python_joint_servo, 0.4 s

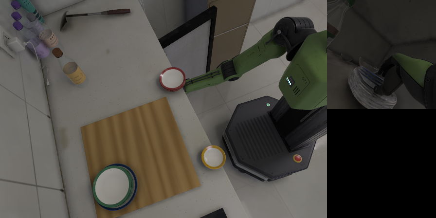R joints 21 15 45 16 15, 673 -330 93, 71 -9 -69, 69 -9 72, 36, tips 17 18 124, 24 68 125, 7 69 125, -10 40 64. Torso joints 440. Base. Camera 604 293 1254, -1 -43 -90, -96 27 -11
arm.servo_j([0.366, 0.268, 0.792, 0.274, 0.256])
arm.gripper.move(0.036)
arm.move_thumb(0.017, 0.018, 0.124)
arm.move_index(0.024, 0.068, 0.125)
arm.move_middle(0.007, 0.069, 0.125)
arm.move_ring(-0.010, 0.040, 0.064)
torso.move(0.440)
base.move(0.000, 0.000, 0.000)

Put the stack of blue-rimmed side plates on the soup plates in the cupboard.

arm.servo_j([0.274, 0.288, 0.943, 0.216, 0.284])
arm.gripper.move(0.034)
arm.move_thumb(0.014, 0.020, 0.124)
arm.move_index(0.024, 0.069, 0.126)
arm.move_ring(-0.010, 0.040, 0.066)
